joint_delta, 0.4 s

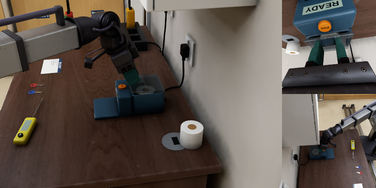R joints -33 157 124 -13 -71 35, 692 371 110, 39 0 -92, 0 100 0, 30. Torso joints 539. Camera 585 -468 564, 13 84 -52, 99 -16 -1

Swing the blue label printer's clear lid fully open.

R482484484392613563496
